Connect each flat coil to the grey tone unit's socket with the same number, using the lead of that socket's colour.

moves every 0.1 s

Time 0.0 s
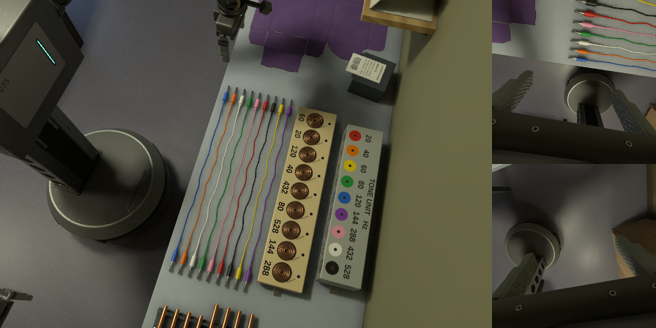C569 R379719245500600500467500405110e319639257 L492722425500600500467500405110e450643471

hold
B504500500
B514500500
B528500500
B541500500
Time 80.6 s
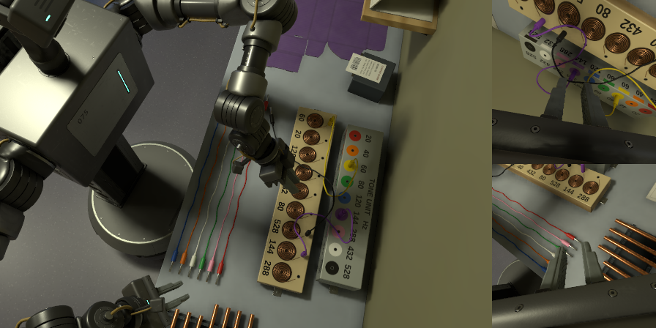C569 R464734263558574533550500413022e365687221 L532738326555577467516529594022e513661402

L497490536488480518500
L497491535488481518500
L497492535488481518500e508499545
L497494534488481517500e506500545
L496495534488481517500
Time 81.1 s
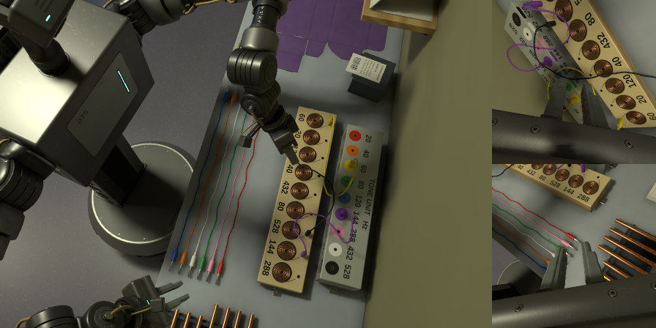C569 R464734263558574533550500413022e365687221 L531734346540585466469548582022e517661424

L496496534488481517500
L497496533488481518500
L497497533488481518500
L497498533488481518500
L497499533488481517500
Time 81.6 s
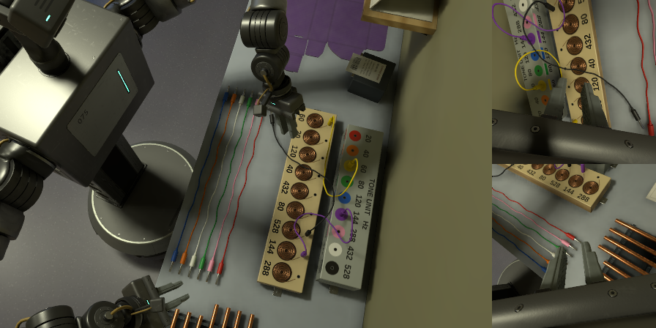C569 R464734263558574533550500413022e365687221 L529732361527587459434548558022e518666449

L497500533488481517500
L497500533488482517500
L497501533488482518500
L497502533488481518500e483520550
L498502532488481517500e479518550
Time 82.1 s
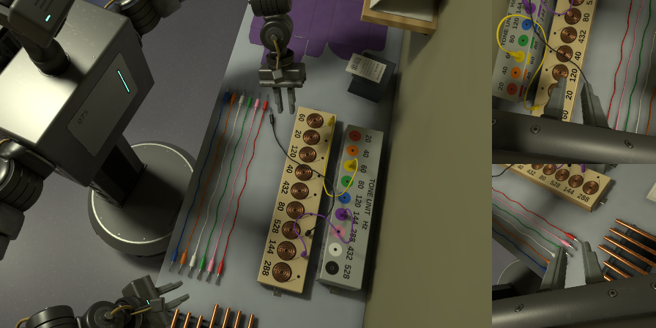C569 R464734263558574533550500413022e365687221 L528732379516583447407530519022e513676474

L498503533488481517500
L498503531488482516500
L498502521492489511500
L499501508497496504500
hold
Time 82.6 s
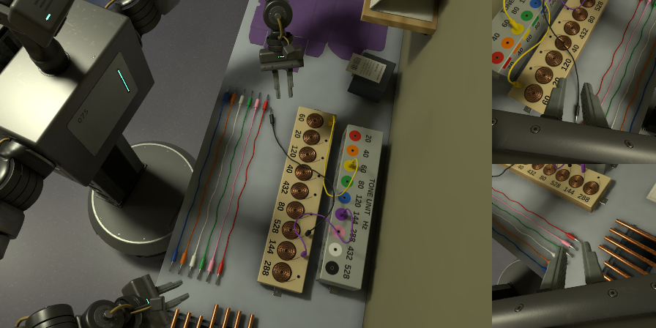C569 R464734264558574533550500413022e365687221 L527733389512578439401513497022e504683491

hold
hold
L500500501 B500500505
B500500519
R501500501 L501500501 B500500538
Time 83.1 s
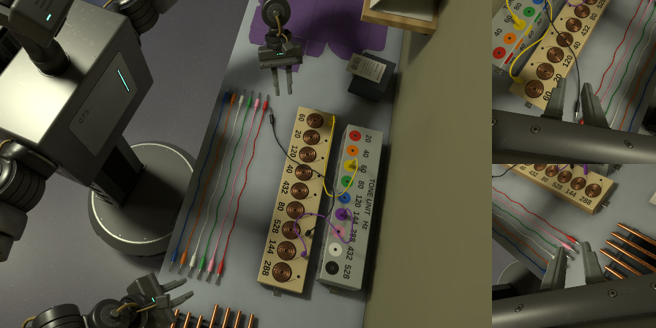C569 R468734266557574535553500415022e368687220 L526733394515579440401513493022e501683493

L501500502 B500500551
B500500552
B500500542
B500500526
hold
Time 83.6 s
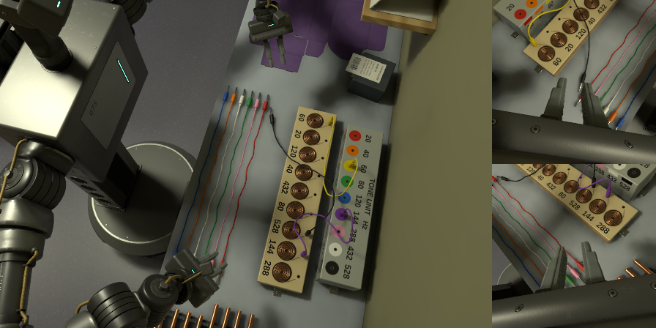C569 R485734280551574543565500424022e395687220 L523733416523578442403513479022e481683511

R499500497 L499500497
L500500498
hold
hold
hold
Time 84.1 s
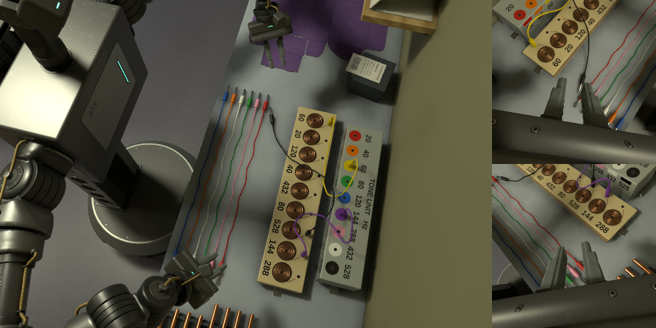C569 R485734280551574543565500424022e395687220 L523733415523578442403513479022e482683511

hold
R509506525499494501500 L497502513494493506500
R518512552497487501500 L494504525489486511500
R524515569496483501500 L496504524490488509500
R524514570496483501500e572491523 L499502512495495504500
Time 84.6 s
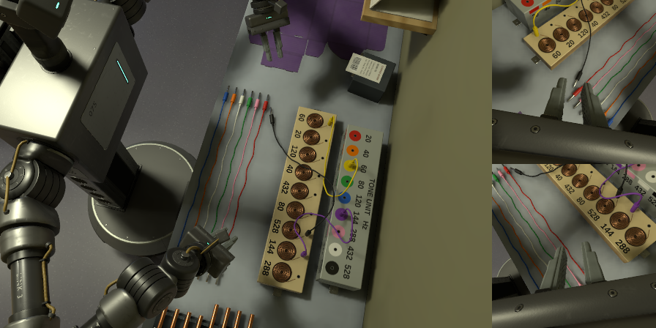C569 R492739300542577548577498436022e412685223 L522734422524574437406501465022e473688517

R523516566497484502500e572491530
R523517563497484501500e571494537
R522516565497483501500e568497542
R523514568497483501500e565498549
R523515567496484501500
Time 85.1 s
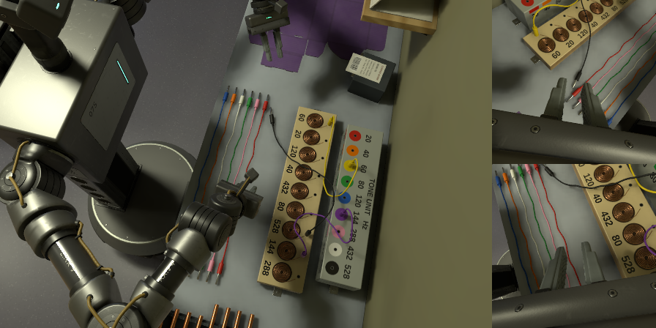C569 R502746329527580554591498458022e447682242 L522734421523574437406500465022e473688518

R522515565496484501500
R522515564497484501500
R522515564497484501500
R523515565497484501500e540502573
R522516565496484501500e533500575
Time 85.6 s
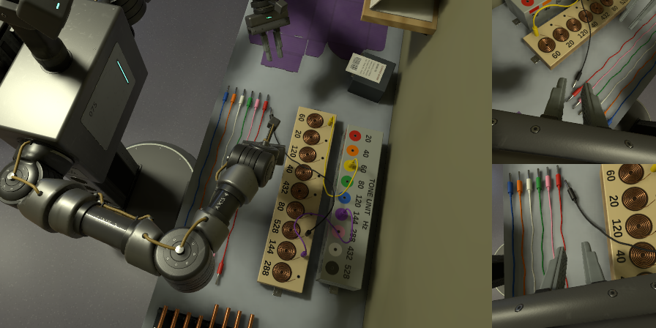C569 R515755365507584553599499488022e472684274 L522734422523574437406500465022e473688518

R521518564497485501500e527504580
R519522562497486501500e520508582
R515529559498489500500
R510533554498492500500 L500500500
R505523534499496500500
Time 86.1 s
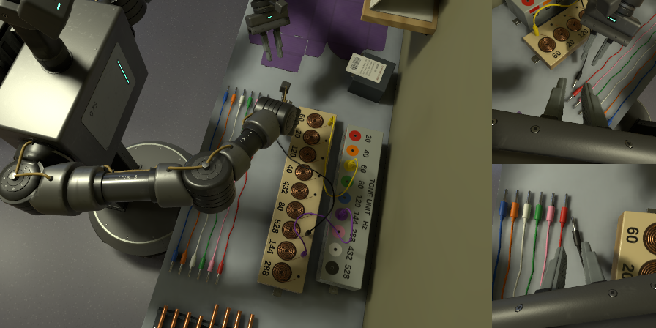C569 R522766393496586550600500508022e482689313 L522734422523574437406500465022e473688518

R503509513
R502501499500500499500
hold
hold
R500511503507501500500
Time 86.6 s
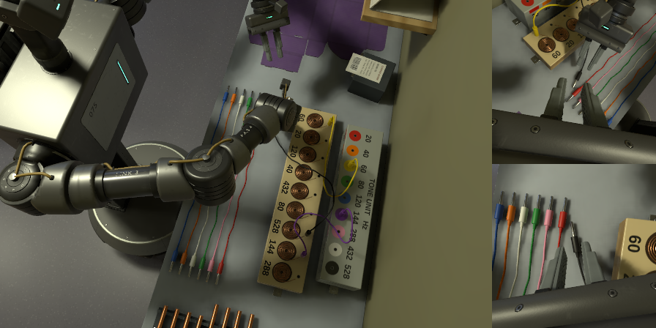C569 R522769396495587550600500510022e482691318 L522734421523574437406500465022e473688518

R499522506513500501500
R499527505515500502500
R500523504513500501500
R499518503508501500500
R498514502504500500500
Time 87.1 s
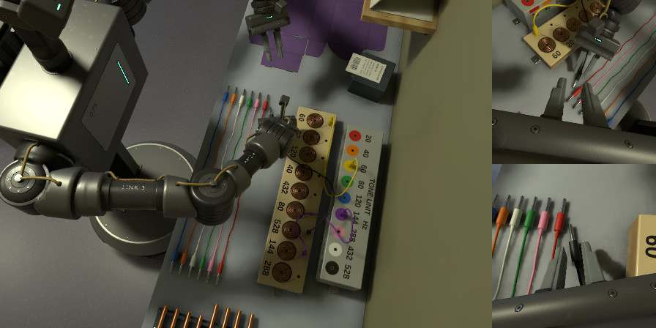C569 R522780399494575566600500509022e481707311 L522734422523574437406500465022e473688518

R499512501
R500512499
R500508499
hold
hold
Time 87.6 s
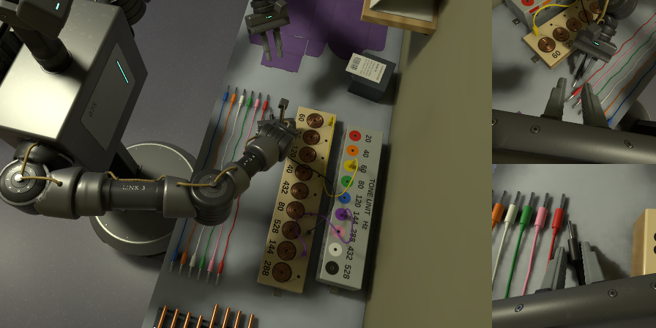C569 R522783399494574567600500510022e481710311 L521734422523574437406500465022e473688518

hold
hold
R500503500499500500478
hold
hold
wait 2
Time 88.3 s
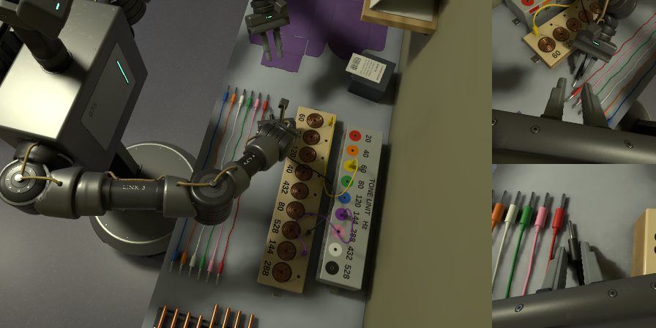C569 R522783399493574567600500510013e481710311 L521734422523574437406500465022e473688518

hold
hold
hold
R502493499
R503476497499500498500
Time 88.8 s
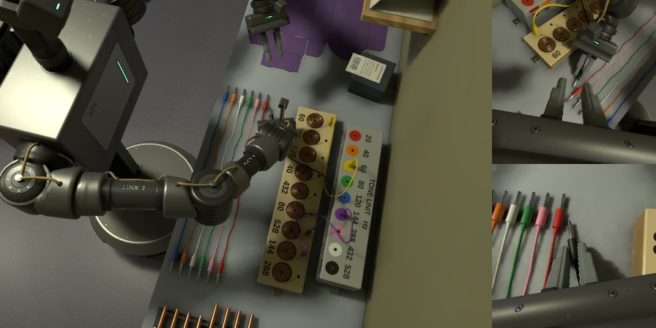C569 R522782398494574567600500510013e481709311 L522735422523574437406500465022e473688518

R504461489497498495500
R506457476493496490500e502455481
R510462464489494485500e499450479
R513470455487492481500e495451477
R515477451485490480500e493456478
